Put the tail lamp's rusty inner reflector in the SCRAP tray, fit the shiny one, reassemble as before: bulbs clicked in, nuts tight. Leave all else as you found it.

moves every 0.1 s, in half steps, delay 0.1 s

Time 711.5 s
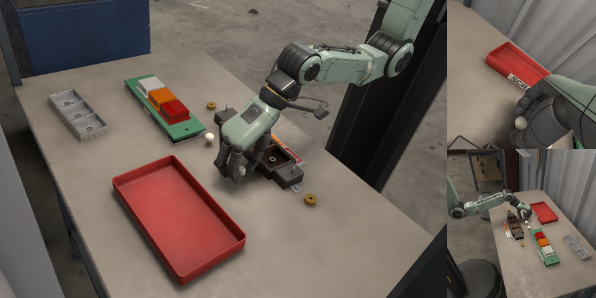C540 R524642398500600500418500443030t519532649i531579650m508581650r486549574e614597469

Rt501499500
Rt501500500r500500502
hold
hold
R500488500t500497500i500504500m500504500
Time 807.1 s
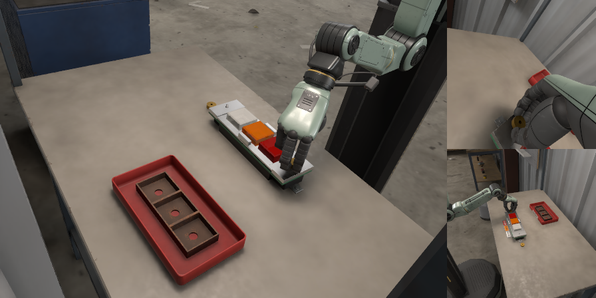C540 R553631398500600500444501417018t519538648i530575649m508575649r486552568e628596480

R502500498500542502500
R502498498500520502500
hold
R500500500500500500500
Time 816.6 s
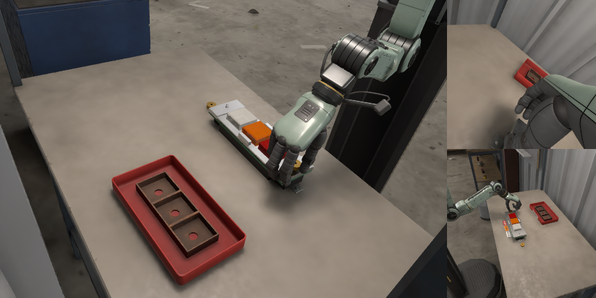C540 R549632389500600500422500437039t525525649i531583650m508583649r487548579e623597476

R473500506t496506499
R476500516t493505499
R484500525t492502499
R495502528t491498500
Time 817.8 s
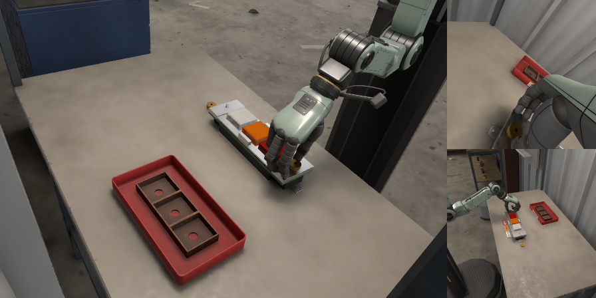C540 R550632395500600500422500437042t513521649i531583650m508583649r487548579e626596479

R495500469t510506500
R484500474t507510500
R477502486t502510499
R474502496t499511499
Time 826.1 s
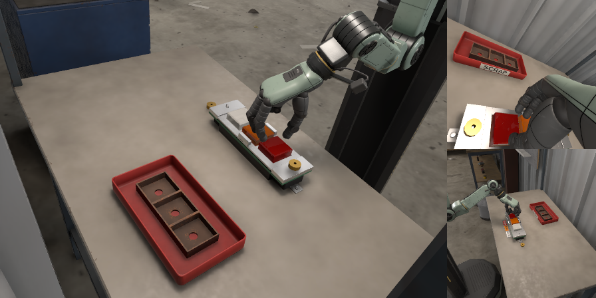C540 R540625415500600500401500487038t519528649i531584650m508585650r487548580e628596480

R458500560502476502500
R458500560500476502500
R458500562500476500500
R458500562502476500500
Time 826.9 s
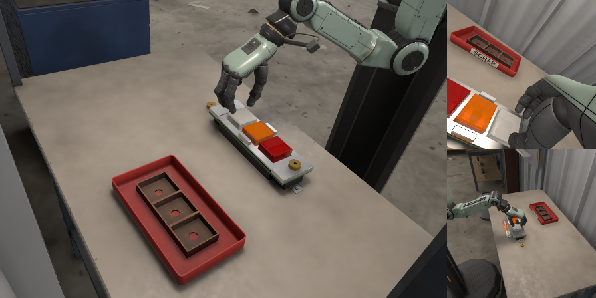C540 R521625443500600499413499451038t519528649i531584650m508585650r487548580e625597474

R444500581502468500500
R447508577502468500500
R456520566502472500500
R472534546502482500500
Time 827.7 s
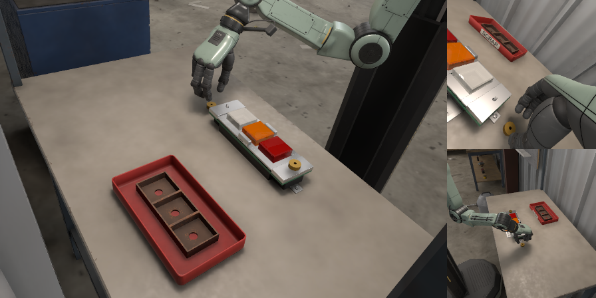C540 R505636466500600500433500426038t519528649i531584650m508585650r487548580e605595476

R500510500
hold
hold
hold
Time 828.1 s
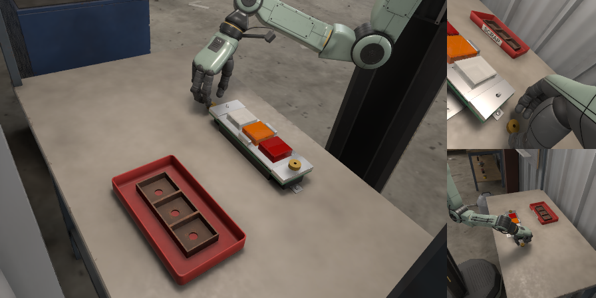C540 R505638466500600500433500426038t519528649i531584650m508585650r487548580e605595476

R498512498
R498524498
R498528498
R500524498
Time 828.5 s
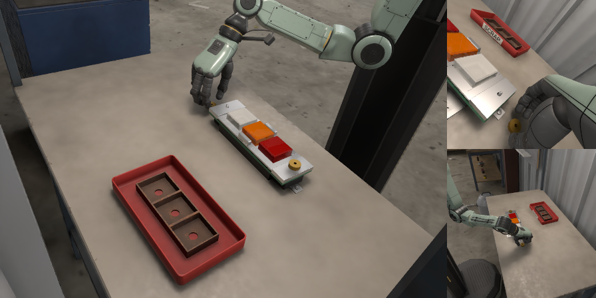C540 R505641466500600500433500426038t519528649i531584650m508585650r487548580e605596476

R500514500
hold
R500500500
hold
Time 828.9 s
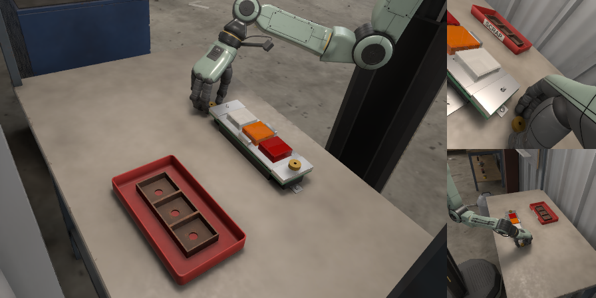C540 R505644465500600500433500426038t519528649i531584650m508585650r487548580e606596476

Rt500501500i500499500m500498500
Rt500505500i500496500m500495500
Rt500508500i500492500m500492500
Rt500511500i500490500m500495500
Rt500504500i500496500m500495500
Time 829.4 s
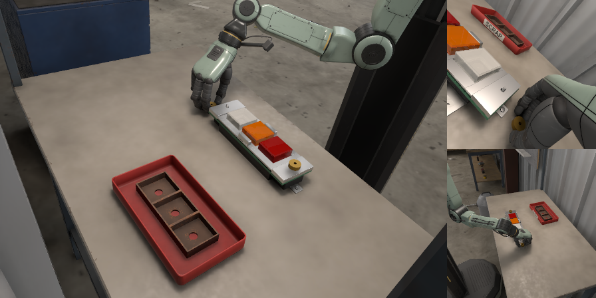C540 R505644465500600500433500426026t519533649i531579650m508578650r487548580e606596476

Rt500504500i500496500m500495500
Rt500502499i499499499m500498499
Rt501507498i499496499m500498499r500500497
Rt501510497m500497498r500500496
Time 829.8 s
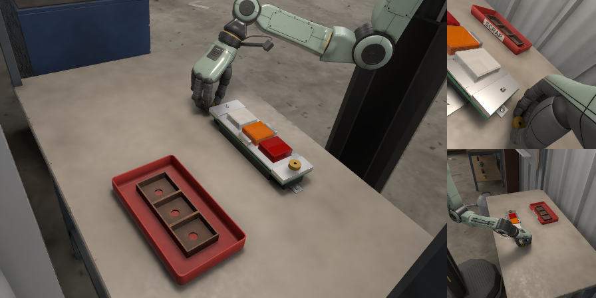C540 R505644465500600500433500426020t519536649i531575650m508576650r487548579e606596476

Rt501508498m500497499
R500498500t501508498i499495499m500496499r500500497
R500486500r500500497
R500472500r500500497
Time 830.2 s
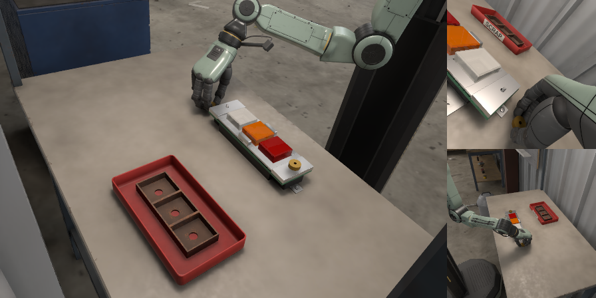C540 R505643465500600500433500426019t520537648i531575650m508576650r487549574e606596476

R500454500t500508498r500501497
R502438498r500501497
R509438487
R521450470t500510498m500495498r500501497
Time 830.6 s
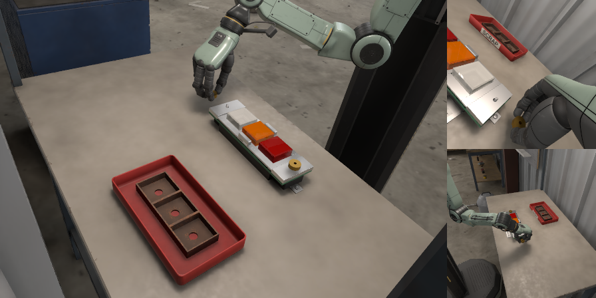C540 R506631464500600500433500426019t519537648i531575650m508576650r487550571e605595476

R537472449t501511497i499494498
R546492438m499494497r500501498
R537506451t501511497r500502499
R521512472498500500500
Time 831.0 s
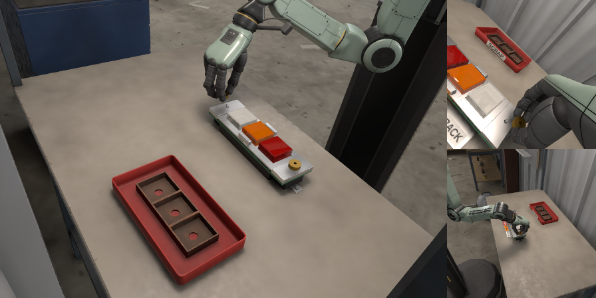C540 R514628453500600501433500426018t519537648i531574650m508575649r487551568e613596474

R507510491t500509498i499496499m500496499
Rt500507498m501497499
R500502500
Ri500496499
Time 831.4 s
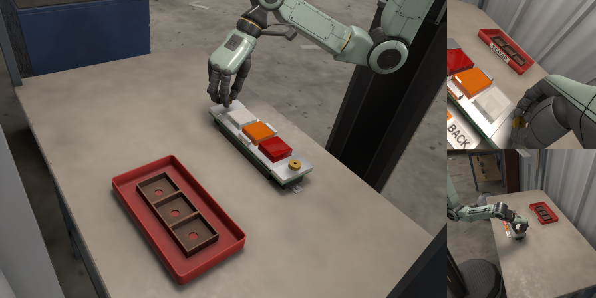C540 R515629452500600500433500426019t519537648i530574650m508575650r487552568e614596473

hold
hold
R500504500
R500506500
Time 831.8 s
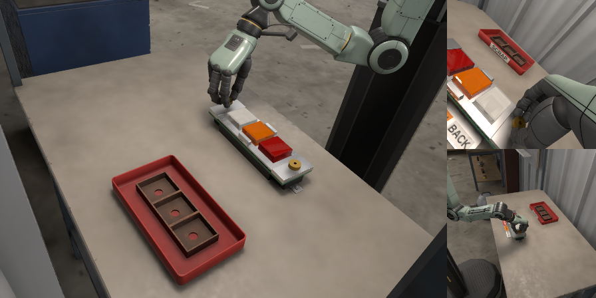C540 R515630452500600500433500426019t519537648i531574650m508576650r487552568e614596473

R500508500
R500508498500504500500
R500504498500522500500
R500500498500542500500
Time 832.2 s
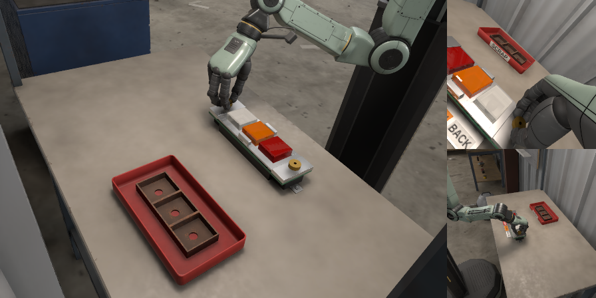C540 R515631452500600500430500428019t519536648i531573650m508575649r487552568e615596473

R500500498500552500500t501511498m499496499
R500500498500556500500t502512497i499496499m499495498
R500500498500560502500
R498500498502558502500
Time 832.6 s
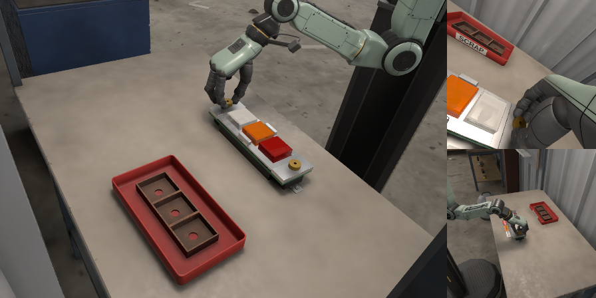C540 R515631452501600499408500461018t518537648i531573650m508575649r487552568e623597473

R498500498502554500500t502512497
R498500500500540500500
R498500500500520502500
hold
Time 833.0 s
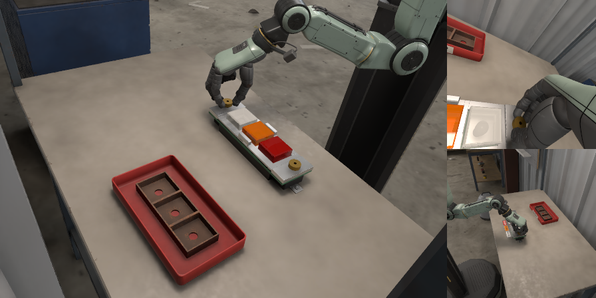C540 R515631451500600500400500495018t518537648i531573650m508575649r487552568e626596474

hold
Rt502509498i499497499m500496499
Rt501503500i500499500m500499500
Rt500499500i500501500m500501500
hold
Ri500501500m500501500
Rt500500499i500501500m500501500
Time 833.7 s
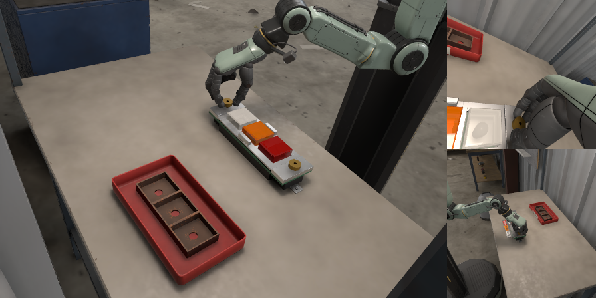C540 R515631451499600500400499496022t518535649i531575650m508577650r487552568e627596474

Rt500498500i500503500m500503500
Rt501494500i500508500m500507500r500498503
Rt501493500r500497507
Rt501496500r500497508
Rr500499507
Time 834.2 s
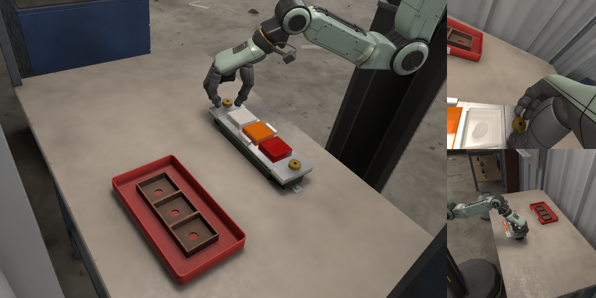C540 R515631451499600500400499496035t519528648i531582650m508583650r487549574e627596474

Rt500501500m501500500r500499505
hold
R494500499r500500502
R488500499500500498500
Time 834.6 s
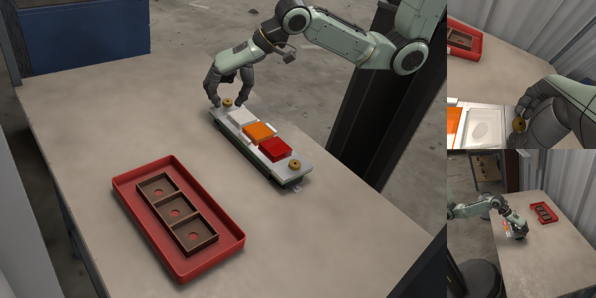C540 R514631451499600500400499496035t519529648i531583650m508583650r487548579e626596474

R486500501
R484502499
R485500489
R484500480
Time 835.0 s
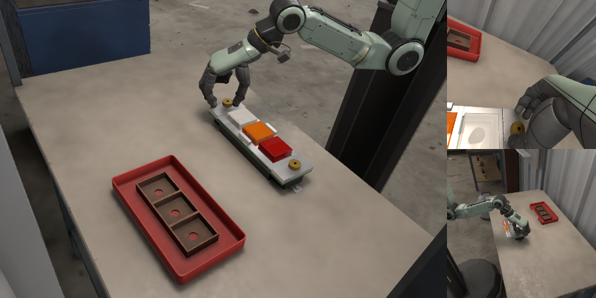C540 R512631451501600500400501496040t518524649i531583650m509583650r487549580e622597474

R478500480t502507499
R471500485t502509499
R470500497t501511499
R471500509t499512499
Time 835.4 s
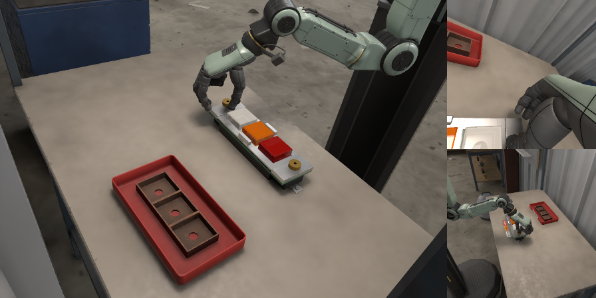C540 R508631447501600500400501496040t522524649i531583650m509583650r487549580e619597473

R476500520t496510499
R485500527
R497500530t494501499
R508500527t494498500
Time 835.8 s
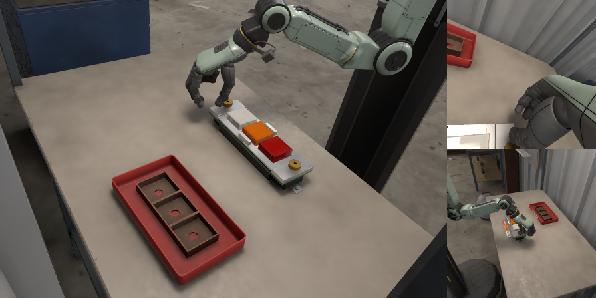C540 R504631452500600500400500496026t521538648i531583650m509583650r487549580e615597472

R518502522t496495500
R525502512t497493501
R528502503t499491501
R529502493t501488502
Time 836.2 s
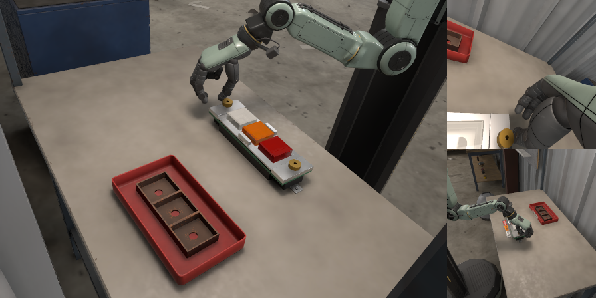C540 R507631455500600500400500496026t515538646i531583650m509583650r487549580e620597473

R526502482t503487502
R518502474t507487503
R505500468t510493502
R493500469t510499501
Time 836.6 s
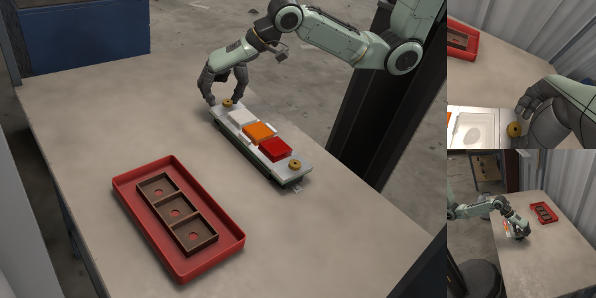C540 R511631451500600500400500495043t516521649i531583650m509583650r487549580e622597474

R482500476t508504500
R475500486t504506500
R474500498t501507499
R475500508t498507499
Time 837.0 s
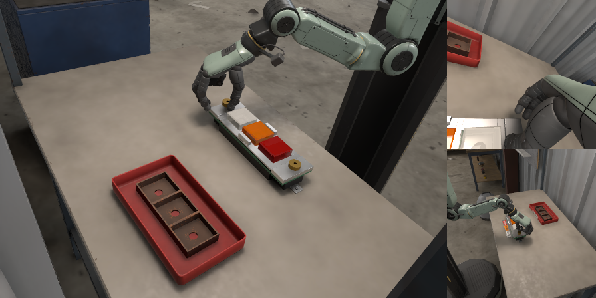C540 R508632447500600500400500495040t524524650i531583650m509583650r487549580e619597473

R480498516t496506499
R486500525t494506499
R495500530t492504499
R507502531t490500500
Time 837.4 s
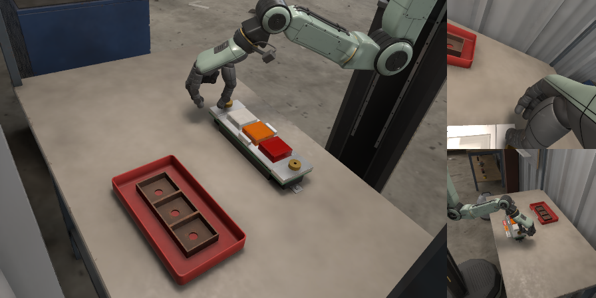C540 R504631450500600500400500496031t526533648i531583650m509583650r487549580e615597472

R520502524t491496501
R529502515t492493501
R532504503t495491501
R531504493t499489502
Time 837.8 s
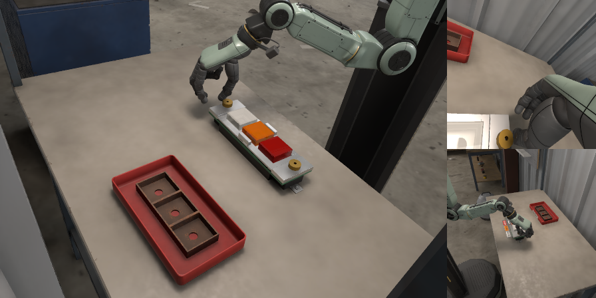C540 R507631455500600500400500496027t515537647i531583650m509583650r487549580e618597473

R524504482t503488502
R516502475t507490502
R505500470t509495501
R495500471t510500501
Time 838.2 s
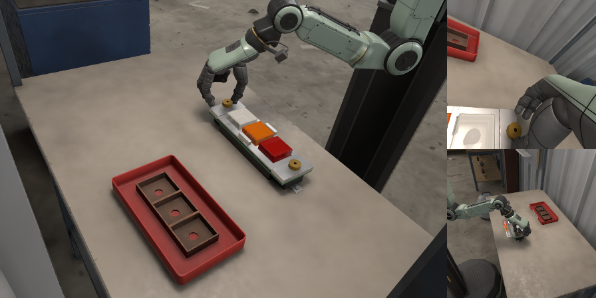C540 R511632451500600500400500495043t514521649i531583650m509583650r487549580e622597474

R484500476t509505500
R475500486t507508500
R472500497t503510499
R475500508t499510499
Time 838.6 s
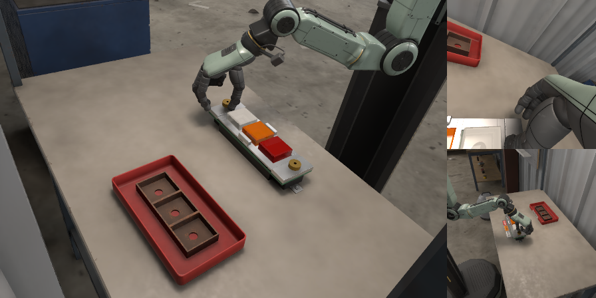C540 R508632447500600500400500495042t524522650i531583650m509583650r487549580e619597473

R480500516t497509499
R486500525t495507499
R497500530t493504499
R509502529t491500500
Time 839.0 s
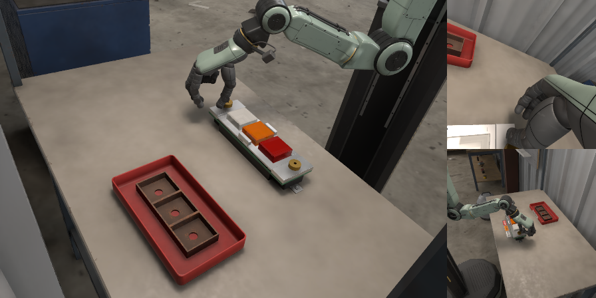C540 R504631451500600500400500496028t525535648i531583650m509583650r487549580e615597472

R520502524t492497500
R527502515t493493501
R530502503t496490501
R529504493t499488502
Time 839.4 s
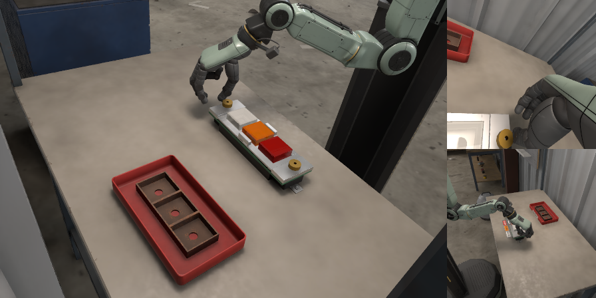C540 R507631455500600500400500496025t516539647i531583650m509583650r487549580e618597473

R526504482t502487502
R520504476t506488503
R512502479t510493502
Rt510499501
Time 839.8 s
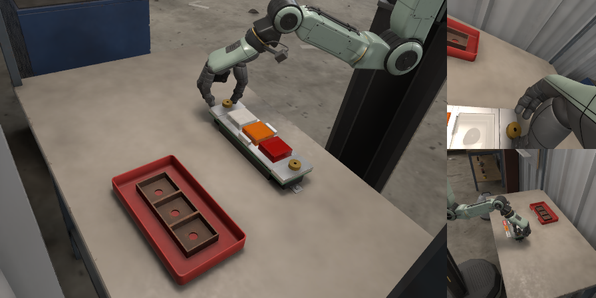C540 R511632452500600500400500495042t515522649i531583650m509583650r487549580e623597474

Rt508503500
Rt505505500
R498500500t503506500
R495500489t501507499
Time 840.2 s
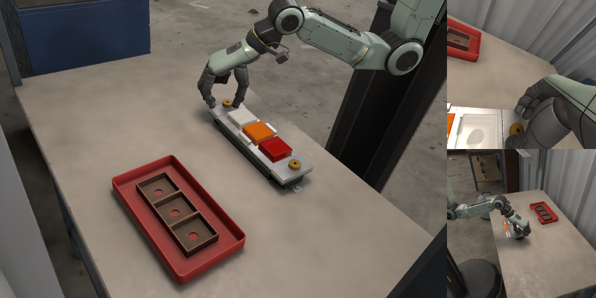C540 R511632451500600500400500495042t522522650i531583650m509583650r487549580e623597474

R490500479t500509499
R482500478t500510499
R475498486t499510498
R472498497t498510498
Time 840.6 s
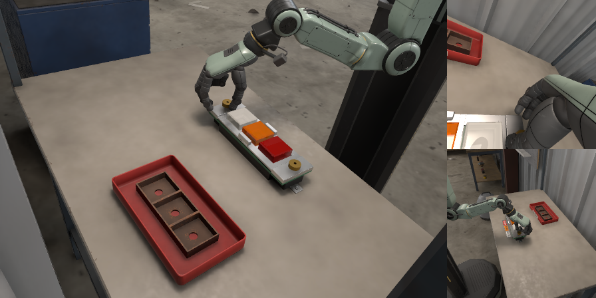C540 R509632447500600500400500496038t523526649i531583650m509583650r487549580e619597473

R473500510t497509498
R478500520t496506499
R488500525t495503499
R497500528t494500500
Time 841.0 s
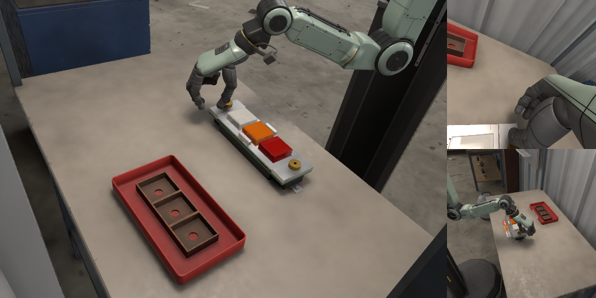C540 R504632450500600500400500496028t523536647i531583650m509583650r487549580e615597472

R508502527t494497501
R518502522t496494501
R525502514t497492501
R530502505t499490502
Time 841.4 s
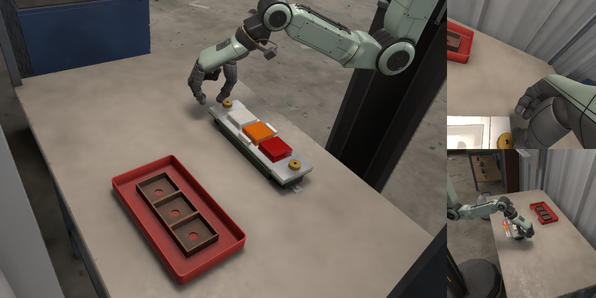C540 R506632455500600500400500496026t516538647i531583650m509583650r487549580e619597473

R529502493t501488502
R524502480t503488502
R517502473t507489502
R505500468t510495502
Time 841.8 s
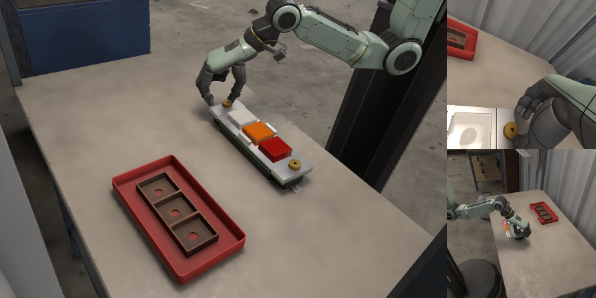C540 R511632453500600500400500495041t513523649i531583650m509583650r487549580e623597474

R493500469t510500501
R482500476t508505500
R475500488t504507499
R474500498t501508499
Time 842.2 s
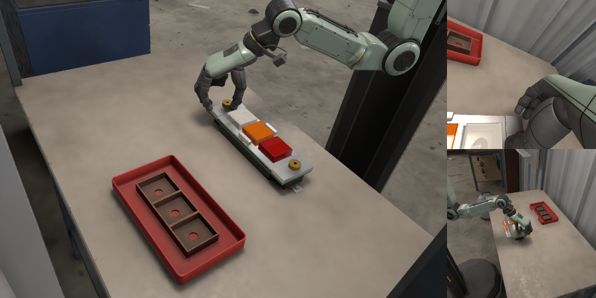C540 R509632448500600500400500495042t524522650i531583650m509583650r487549580e620597473

R475500508t498507499
R480500518t496506499
R488500525t494506499
R497500530t492503499
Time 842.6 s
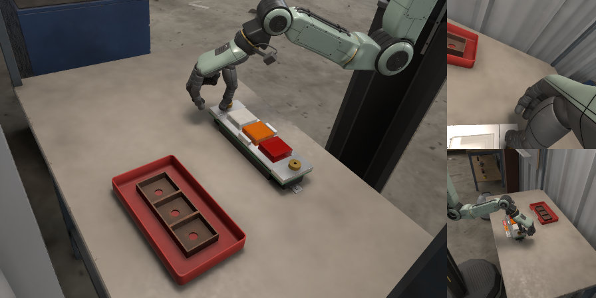C540 R504632450500600500400500496031t526533648i531583650m509583650r487549580e615597472

R509500529t491499500
R520502524t492496501
R527504515t494493501
R530504503t496490502
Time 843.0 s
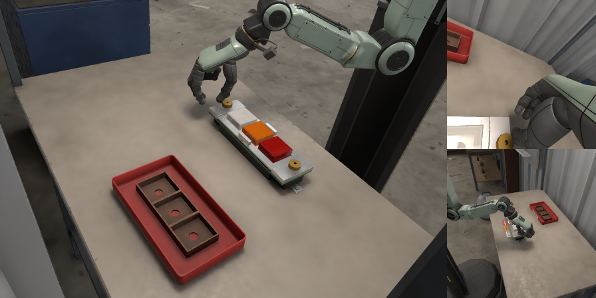C540 R506632455500600500400500496026t516538647i531583650m509583650r487549580e618597473

R531504493t499488502
R526502482t503488502
R518502474t507490502
R505500470t509495501
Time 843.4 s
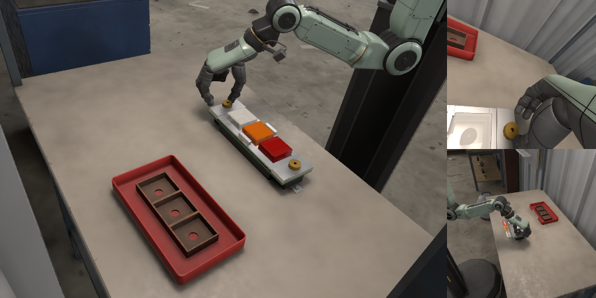C540 R511632453500600500400500495041t512523649i531583650m509583650r487549580e623597474

R493500471t509501501
R482500476t508505500
R475500486t506508499
R474500498t502509499
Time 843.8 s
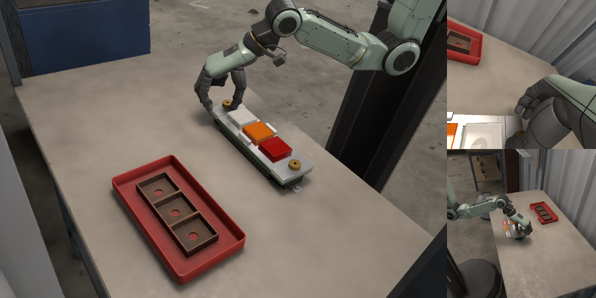C540 R509632448500600500400500495044t522520650i531583650m509583650r487549580e620597473

R475500508t499510499
R480500518t497508499
R485500527t494507499
R491502535t492503499
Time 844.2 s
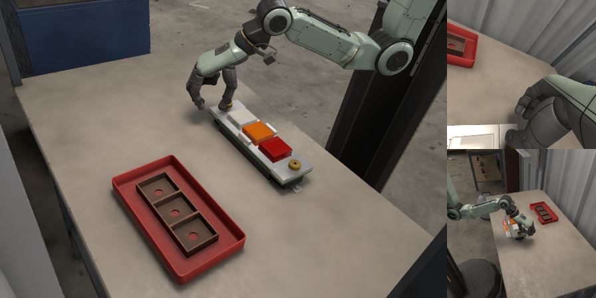C540 R504632450500600500400500496031t526533648i531583650m509583650r487549580e615596472

R498502542t491500500
R517500536t494498500
R534498521t498497500
R544500504t501496500
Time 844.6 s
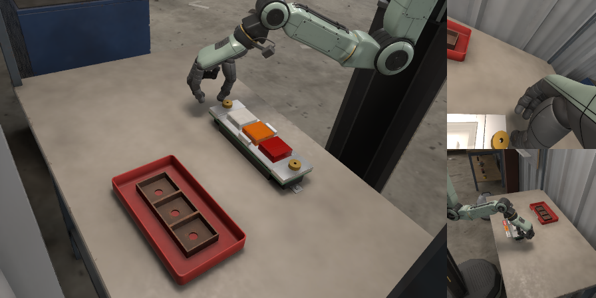C540 R505632457500600500400500496031t517533648i531583650m509583650r487549580e617597473

R541500488t502497501
R533502473
R523502466
R514500475
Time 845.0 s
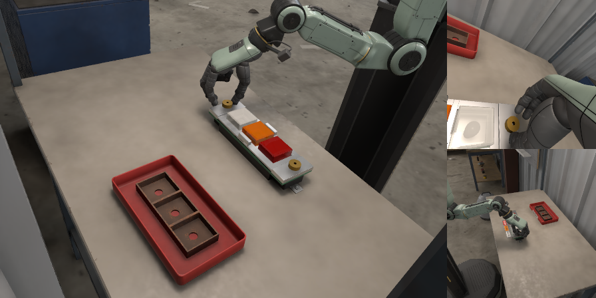C540 R514632454500600500400500496034t519529649i531583650m509583650r487549580e625597474

R507500491500496500500t501500500
R504500498500482500500
R502500502500466500500
R500500502498454500500
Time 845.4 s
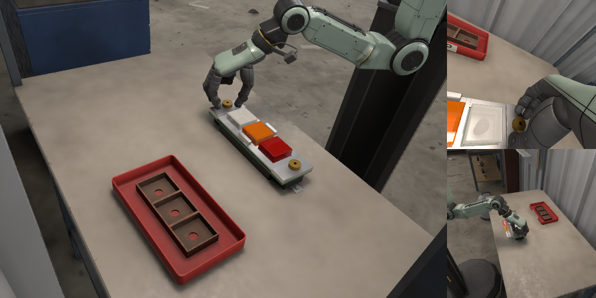C540 R515632451500600500401500486034t519529649i531583650m509583650r487549580e627596474

R498500500498446500500
R498500500500442500500
R498500502500438500500
R500500502500434500500
